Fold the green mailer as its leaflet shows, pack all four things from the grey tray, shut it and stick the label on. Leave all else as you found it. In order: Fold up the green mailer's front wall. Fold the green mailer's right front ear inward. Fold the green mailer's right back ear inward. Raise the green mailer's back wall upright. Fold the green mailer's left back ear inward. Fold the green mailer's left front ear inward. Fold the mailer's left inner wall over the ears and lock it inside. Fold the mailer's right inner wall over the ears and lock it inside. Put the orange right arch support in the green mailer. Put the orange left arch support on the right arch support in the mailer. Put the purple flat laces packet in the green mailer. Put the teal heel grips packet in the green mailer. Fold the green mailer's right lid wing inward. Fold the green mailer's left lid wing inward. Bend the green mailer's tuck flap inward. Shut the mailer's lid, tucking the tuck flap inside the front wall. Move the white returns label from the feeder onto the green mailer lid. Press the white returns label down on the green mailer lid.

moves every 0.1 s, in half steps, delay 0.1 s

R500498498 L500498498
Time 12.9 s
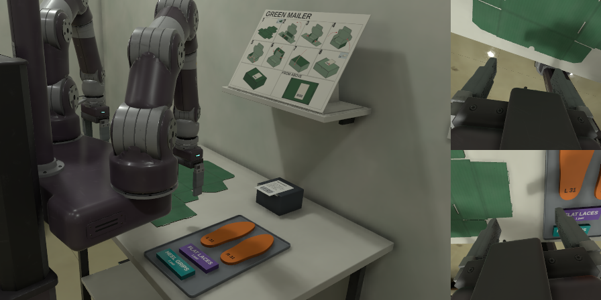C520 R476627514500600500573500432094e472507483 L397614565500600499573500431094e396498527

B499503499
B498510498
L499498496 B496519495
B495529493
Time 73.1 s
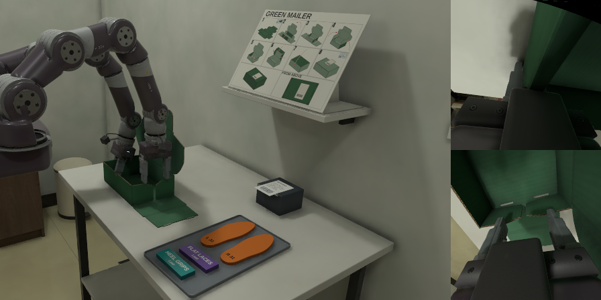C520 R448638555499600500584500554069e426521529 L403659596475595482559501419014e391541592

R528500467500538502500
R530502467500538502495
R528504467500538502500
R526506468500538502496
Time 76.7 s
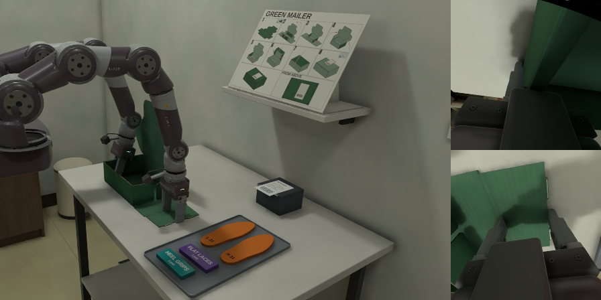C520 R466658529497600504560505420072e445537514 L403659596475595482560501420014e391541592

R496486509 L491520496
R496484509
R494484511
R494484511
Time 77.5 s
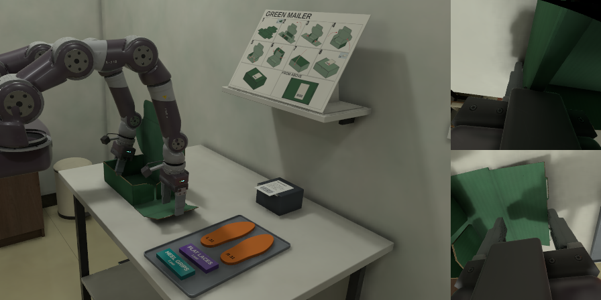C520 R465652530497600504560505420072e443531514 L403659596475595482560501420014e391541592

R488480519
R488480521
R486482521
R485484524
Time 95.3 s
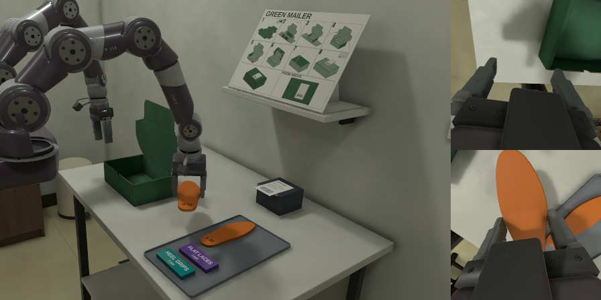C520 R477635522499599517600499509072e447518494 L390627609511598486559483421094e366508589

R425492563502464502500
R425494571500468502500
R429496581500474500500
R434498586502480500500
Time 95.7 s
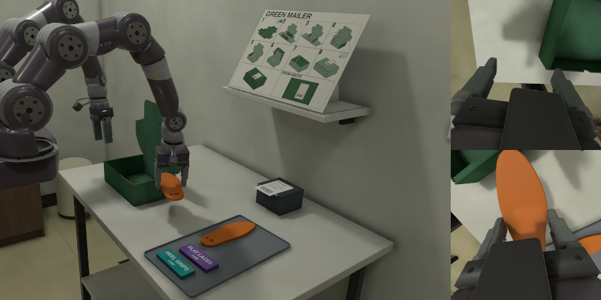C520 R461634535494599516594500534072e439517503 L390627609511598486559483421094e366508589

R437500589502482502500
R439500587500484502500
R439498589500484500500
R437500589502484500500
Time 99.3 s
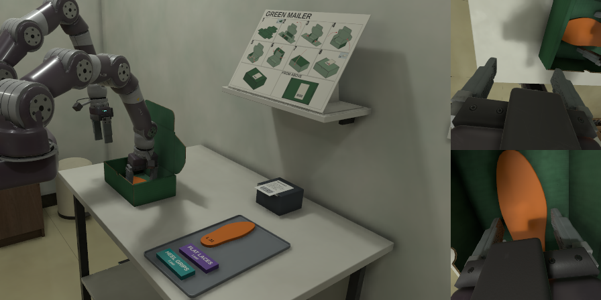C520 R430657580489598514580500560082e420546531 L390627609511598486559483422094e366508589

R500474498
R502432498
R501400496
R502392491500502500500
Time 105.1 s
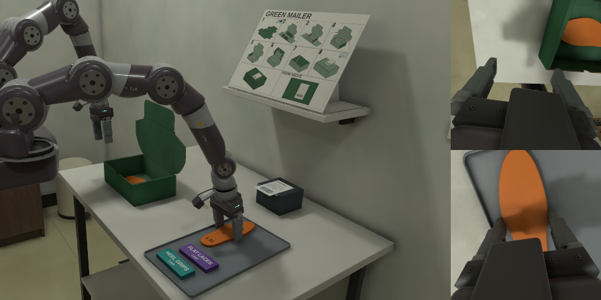C520 R510658505513599511564500423073e463545485 L390627609511598486559483421094e366508589

hold
R498498498500500500497
hold
R498498500500500498497
hold
R498498498500500500500
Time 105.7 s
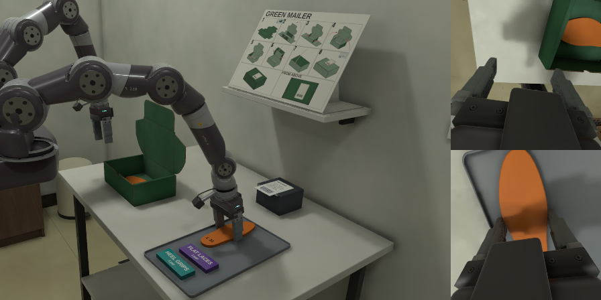C520 R510658505513598511564500423072e463545485 L390627609511598486559483421094e366508589

hold
hold
R500476500
R498450500
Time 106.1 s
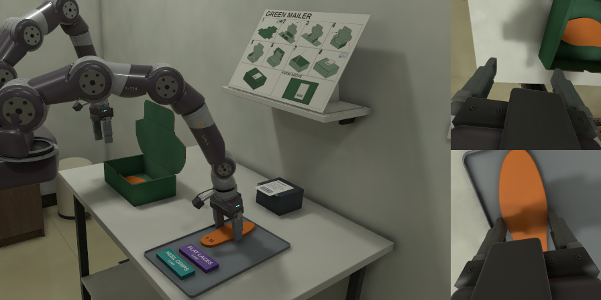C520 R510658505513598511564500423072e463545485 L390627609511598486559483421094e366508589

R493424504500496500500
R483414508500488500500
R469432517500476500500
R454464526500468500500
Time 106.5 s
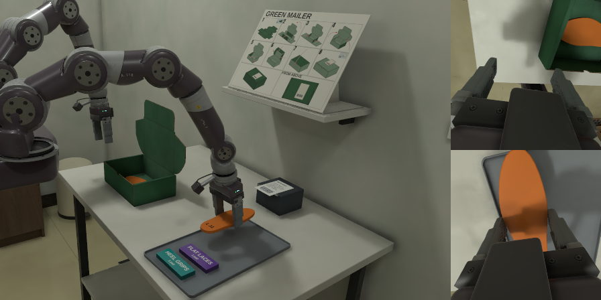C520 R509644506513598512566500425072e460533485 L390627609511598486559483421094e366508589

R447484530500462502500
R447490530500462502500
R447490530500462500500
R447490528500462500500
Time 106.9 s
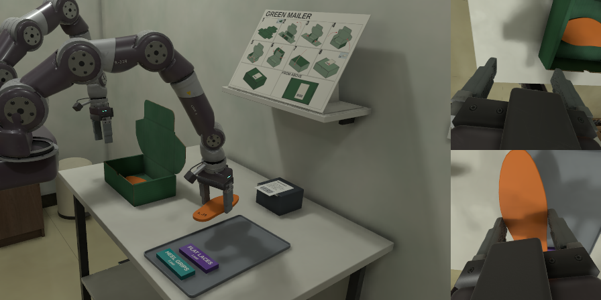C520 R499639512510598514583500444072e456526488 L390627609511598486559483421094e366508589

R447490528500460502500
R447492528500460502500
R447492530500462500500
R447490530500462500500
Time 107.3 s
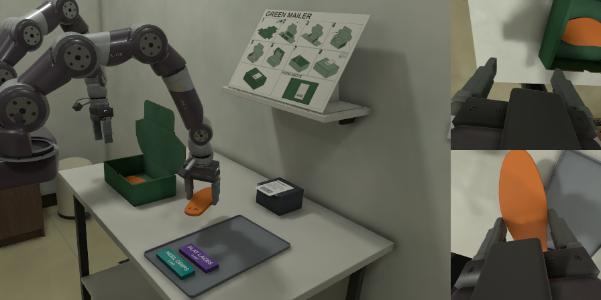C520 R488637518505599516596500470072e452522491 L390627609511598486559483421094e366508589

R447490528500462502500e486486521 Le500504500
R449490527500462502500
R447492528502462502500
R447490530502462500500
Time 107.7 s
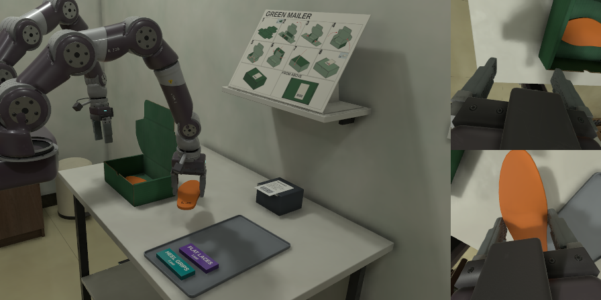C520 R477636525501599517600500498072e447519496 L390627609511598486559483421094e366508589

R444492532500462500500
R441492541500462502500
R436494557500466502500
R433494571500470500500
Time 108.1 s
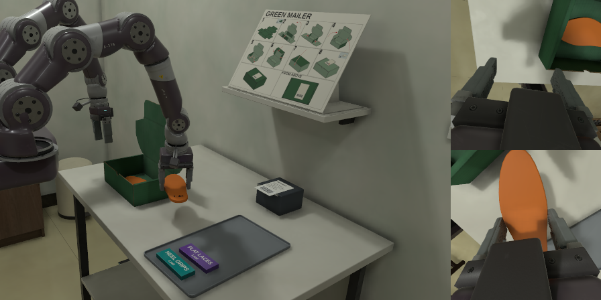C520 R465634532496599516596500526072e442517501 L390627609511598486559483421094e366508589

R432496582500476500500
R436498585502482502500
R437500589502484502500
R437500589500484500500
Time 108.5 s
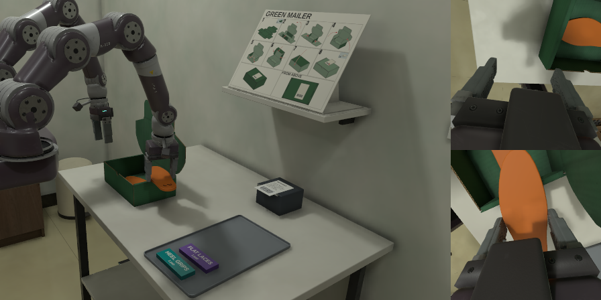C520 R451634549493599515590500544072e433518512 L390627609511598486559483421094e366508589

R437500589500484500500
R440498591502484500500
R439500589502484502500
R442500584502486502500
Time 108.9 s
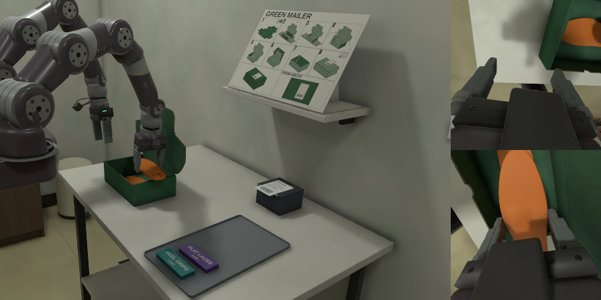C520 R438634568491599514584500555072e423522522 L390627609511598486559483421094e366508589

R464498551502492500500
R487498517
R500498500502500502500
hold
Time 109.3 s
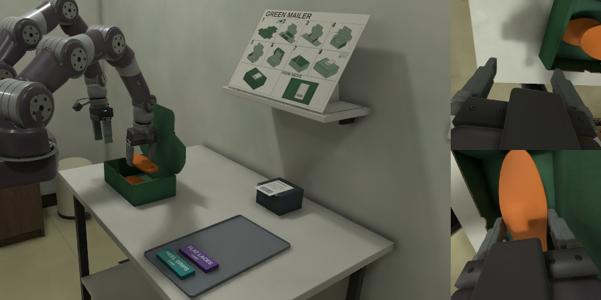C520 R430634580490599513580500560072e418527528 L390627609511598486559483422094e366508589

hold
hold
hold
hold
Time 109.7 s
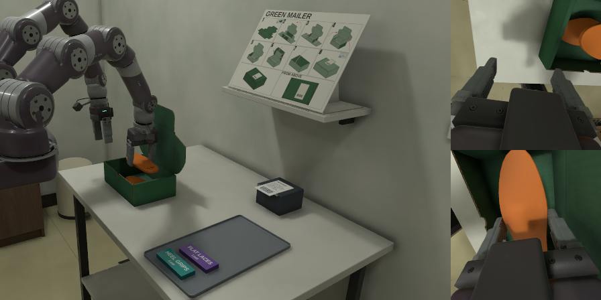C520 R430634580489598514580500560072e418527528 L390627609511598486559483421094e366508589

R501498496
hold
hold
hold
R497528497
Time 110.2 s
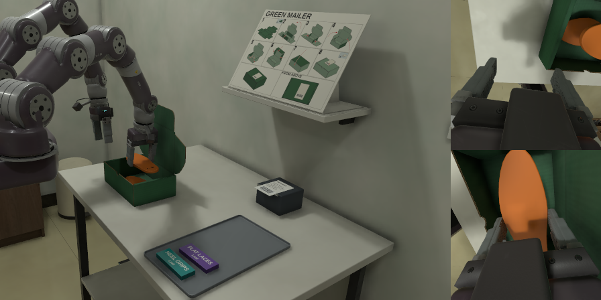C520 R430634580489598514580500560072e418527528 L390627609511598486559483422094e366508589

R497560495
R497576497
R500570498
R499552496
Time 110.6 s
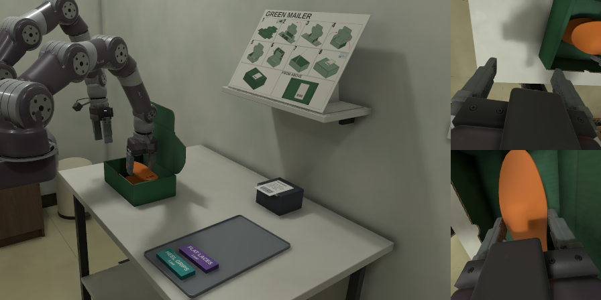C520 R430645580489599513580500560072e419535530 L390627609511598486559483422094e366508589

R499532496
R500520498
R500514498
hold
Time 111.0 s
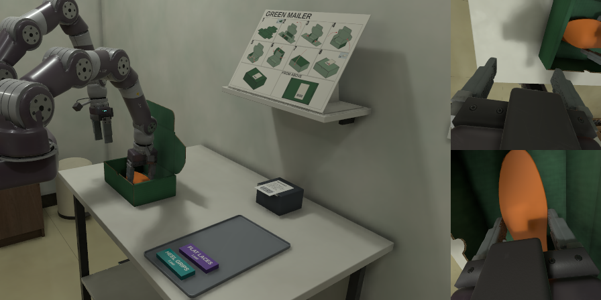C520 R430654579489598514580500560072e420542532 L390627609511598486559483421094e366508589

R502500498
hold
R500498498
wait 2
R500498498500500500510
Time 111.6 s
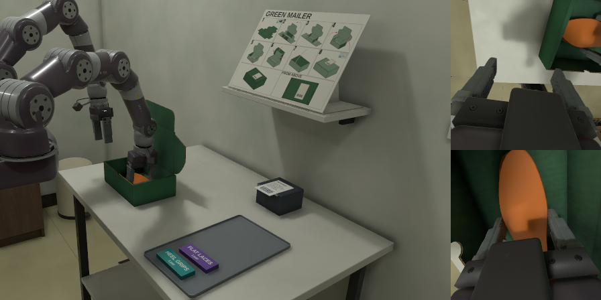C520 R430655579490598514580500560072e420543532 L390627609511598486559483422094e366508589

hold
hold
hold
R499492496
R499456496
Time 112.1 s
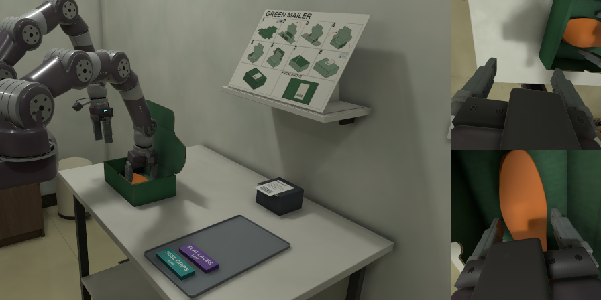C520 R430655580489598514580500560082e420543532 L390627609511598486559483422094e366508589

R501418496
R506402489
R513408475500500500493
R530444449
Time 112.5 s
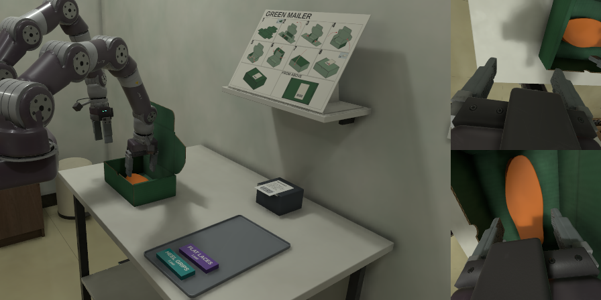C520 R430641579490598514580500560082e419531529 L390627609511598486559483422094e366508589

R545478423498498500493
R554494409
R554496409500498500493
R552496409
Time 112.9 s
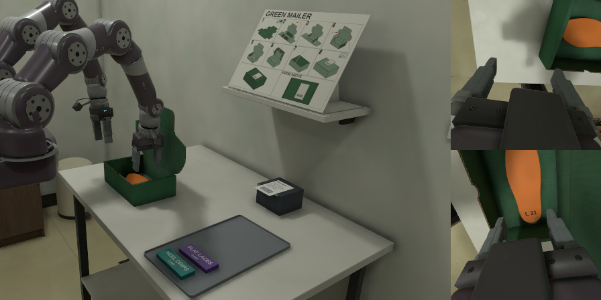C520 R439634565490598514579500561068e425521521 L390627609511598486559482422094e366508589

R552496407498498500491
R552498407
R552500409
R552500407
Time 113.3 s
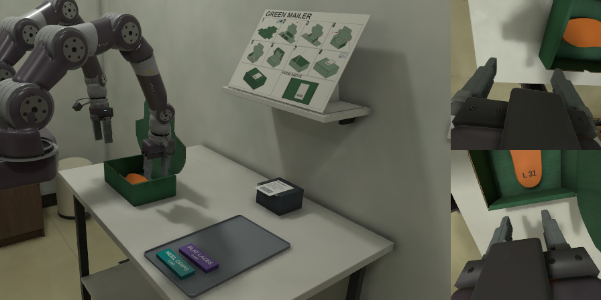C520 R450633546489598514579500562052e433517510 L390627609511598486559483422094e366508589

R551500405500498500500e544492450 Le502502498
R551502405
R549504406
R547504406
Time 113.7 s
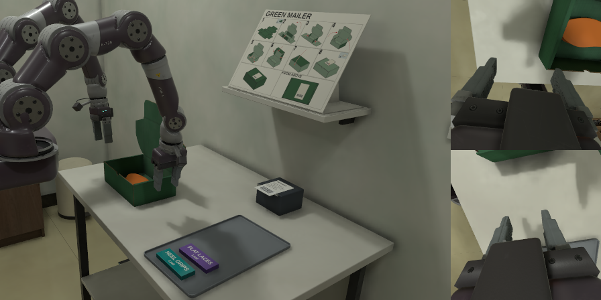C520 R461634527489598514578500563052e442516499 L390627609511598486559483422094e366508589

R547504404
R549504406498498498500
R550504408
R549504406
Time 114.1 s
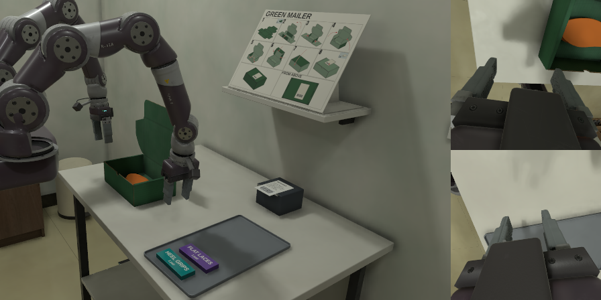C520 R471635508489598514578500563052e449516486 L390627609511598486559483422094e366508589

R547506406
R547504406
R549504406500498500500
R547504406
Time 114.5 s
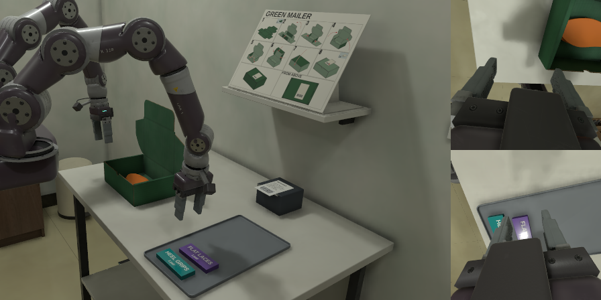C520 R482636489489598514577500563052e455519473 L390627609511598486559483421094e366508589

R547504406
R547504406498498498500
R545504413
R529502443
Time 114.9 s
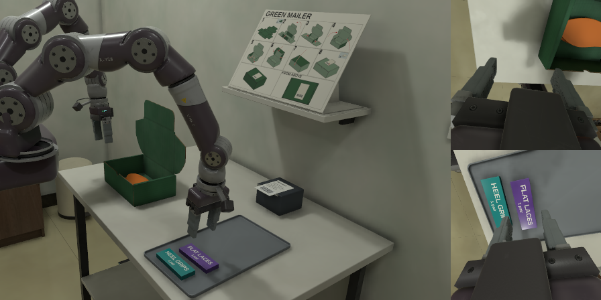C520 R492637469488598514576500565052e459523461 L390627609511598486559483421094e366508589

hold
hold
hold
hold
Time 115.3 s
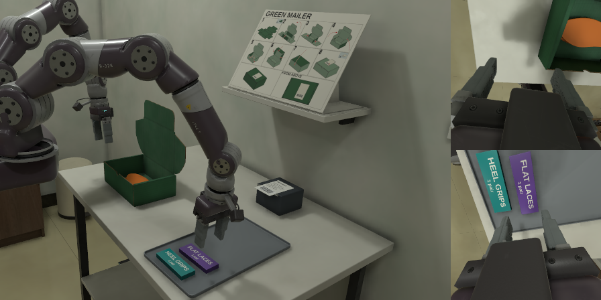C520 R496637462489598514576500565052e460526456 L390627609511598487559483421094e366508589

hold
hold
R498498500
hold
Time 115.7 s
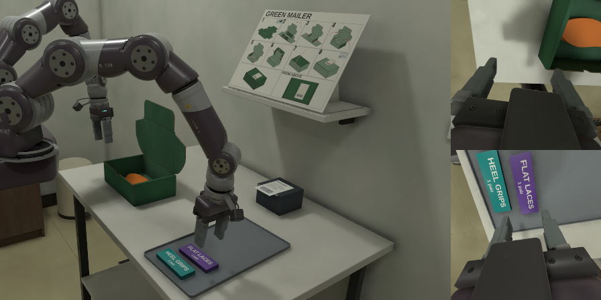C520 R496637462489598513576500565052e460526457 L390627609511598486559483421094e366508589

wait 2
R487520515
R476542532
R470554539500498500500
R473550536
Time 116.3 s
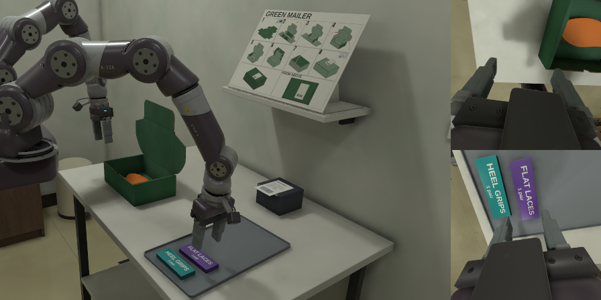C520 R494642466489598513576500565052e461528459 L390627609511599487559483421094e366508589

R479544525
R490534512
R495526505
R498524500
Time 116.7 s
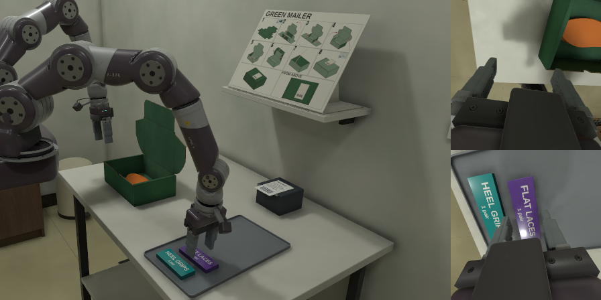C520 R490652471488598513576500565052e463534462 L390627609511598486559483421094e366508589

R498522500
R498520500
R498512500
hold
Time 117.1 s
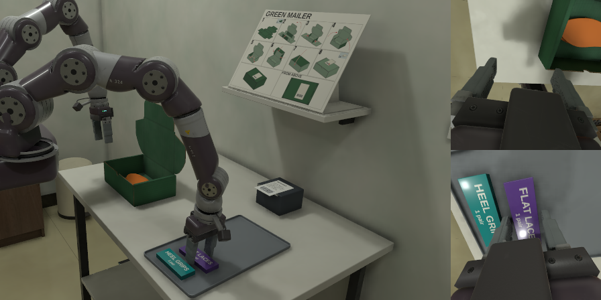C520 R490657472489598513575500566052e464539462 L390627609511598486559483421094e366508589

hold
R498496498500500500497
hold
R498498498500500500497
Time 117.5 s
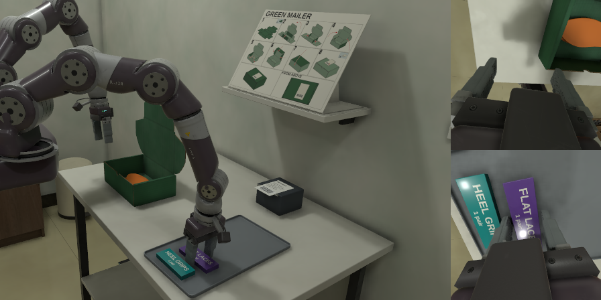C520 R490657471488598513576500566049e464539462 L390627609511598486559483421094e366508589

hold
R498498500500500500497
hold
R500498500500500498497
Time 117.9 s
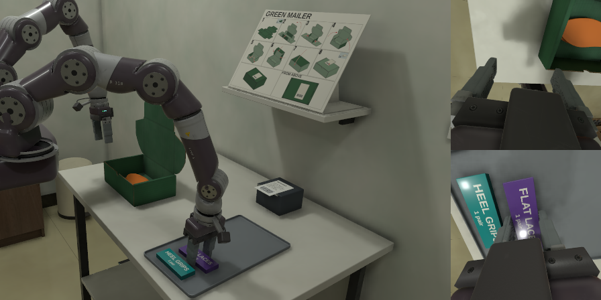C520 R490657471488598513576500566043e464539462 L390627609511598486559483421094e366508589

hold
R498498498500500500497
hold
R498498500500500500497
hold
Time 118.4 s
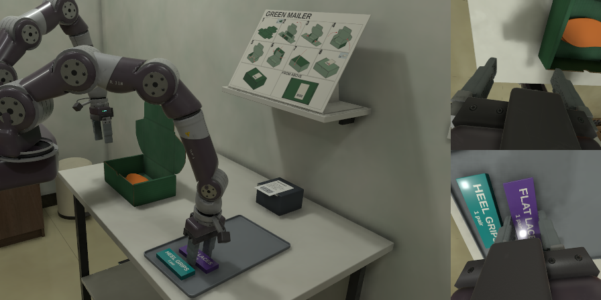C520 R490657471489599513576500566041e464539462 L390627609511598486559483421094e366508589

hold
hold
R500478498
R498454500
R495426505500502500500
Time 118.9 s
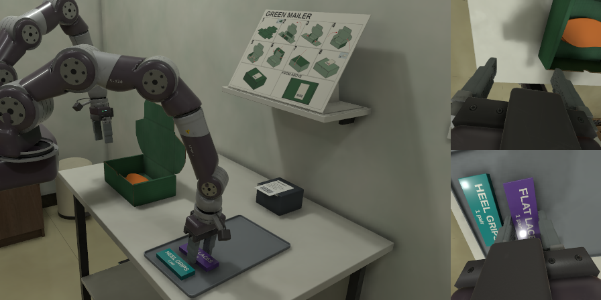C520 R490655471489599513576500566041e463538463 L390627609511598486559483421094e366508589

R492414512500508500500
R486432530500520500500
R476462548500530500500
R472484559500536502500
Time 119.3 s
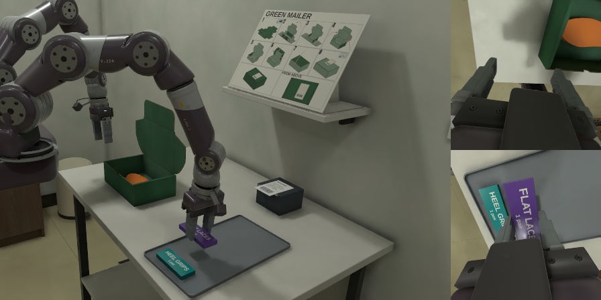C520 R488640476491599514582500558041e459525464 L390627609511598486559483421094e366508589

R474490561500536502500
R474492559502536500500
R473492557502536500500
R473490557502538500500
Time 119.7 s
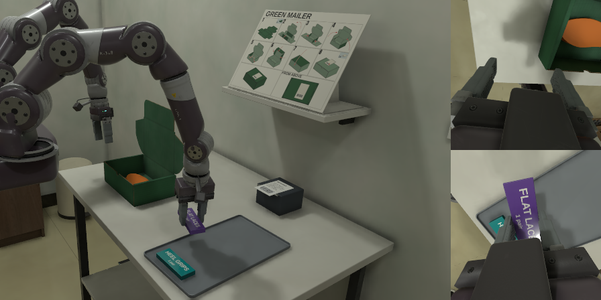C520 R482639489495599516594499534041e455520472 L390627609511599486559483421094e366508589

R474490559500536500500
R472492559500536502500
R474492559502536502500
R473492557502536500500
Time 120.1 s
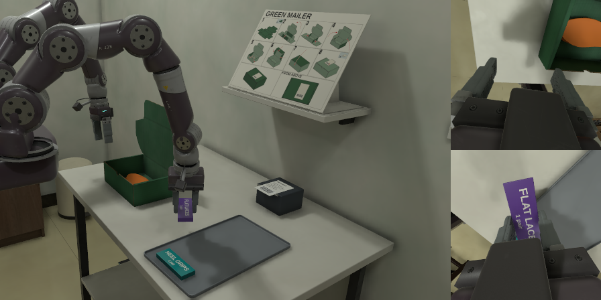C520 R477637501499599517600500507041e451517480 L390627609511598486559483421094e366508589

R473490557500536500500
R473490557500536500500e485488546 Le500502498
R473492557502536500500
R475492556502536500500
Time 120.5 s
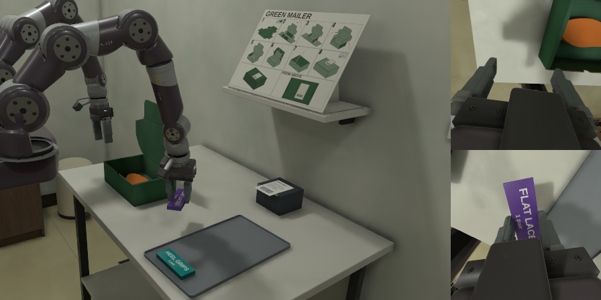C520 R471636514504599516598499480041e446515490 L390627609511598486559483421094e366508589

R473492557500536500500
R470492560500536500500
R467492564502536502500e485496528 Le506496507
R462492570502532502500
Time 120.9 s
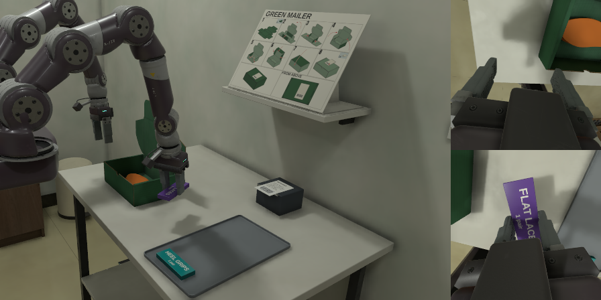C520 R466634526508599515589499455041e442513500 L390627609511598487559483421094e366508588

R458494572500528500500
R449498576500524500500
R445498579500520500500
R440498582500518500500
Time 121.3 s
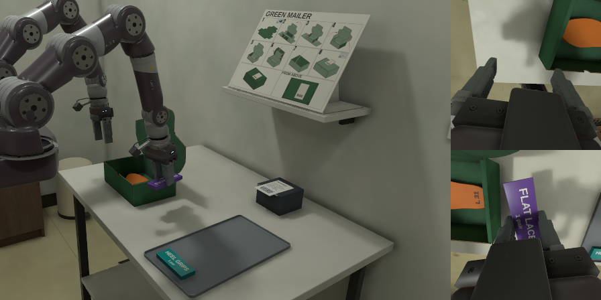C520 R456634542511598514579500439041e434513512 L390627609511598486559483421094e366508589

R438498583502516500500
R436498583502516500500
R438500583502516500500
R438500583500516500500
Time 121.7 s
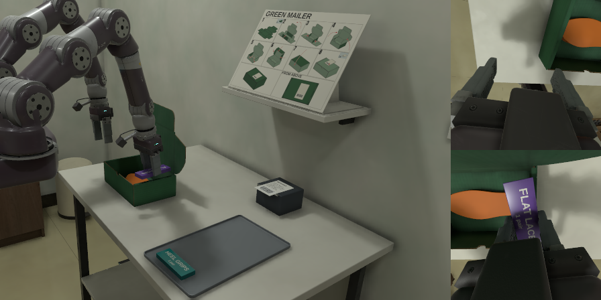C520 R443634560513598512572499430041e423515522 L390627609511598486559483421094e366508589

R439500580502516500500
R437500581502516502500
R439500578502516502500
R457498556
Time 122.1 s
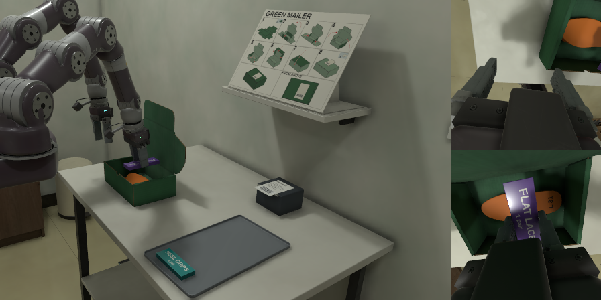C520 R430634578514598510563499423041e412521530 L390627609511598486559483421094e366508589

R481498525502504500500
hold
hold
hold
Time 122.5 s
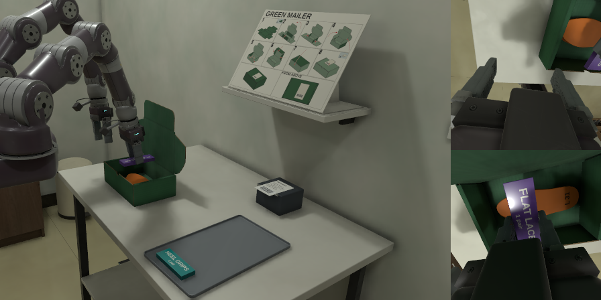C520 R426634584514598511560500420041e407525533 L390627609511598486559483421094e366508589

hold
hold
R501498496
hold
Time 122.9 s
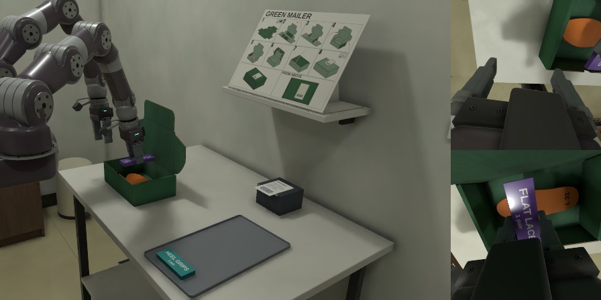C520 R426634584514598511561500420041e407525533 L390627609511598486559483422094e366508589

hold
hold
R498528500 Le497506495
R498556502
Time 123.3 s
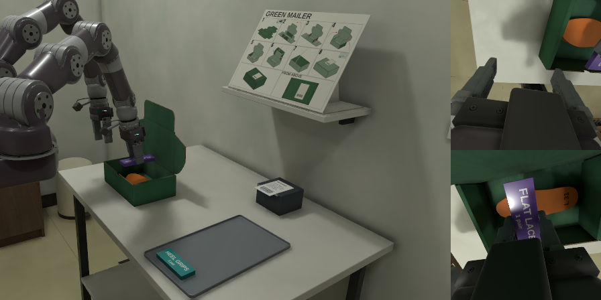C520 R426635584514598511561500420041e408525533 L390627609511598486559483421094e366508589

R498568500
R498560500
R499548496
R499528496
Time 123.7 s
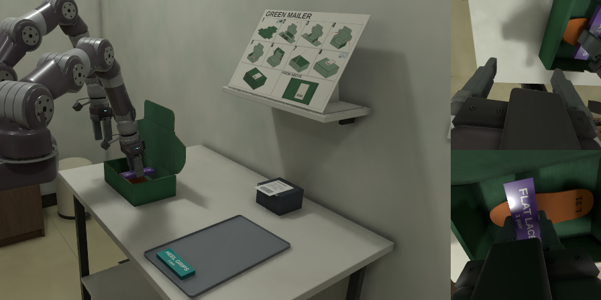C520 R426649584514598510561499420041e408536536 L390627609511598486559483422094e366508588

R500516498
R500512498
hold
hold
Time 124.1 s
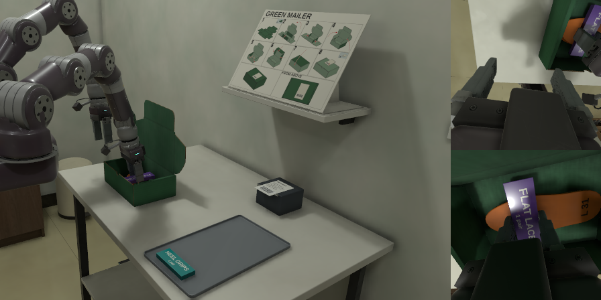C520 R426653584514598511561500420041e408540537 L390627609511598486559483422094e366508588

hold
R500500498500500500510
hold
hold
hold
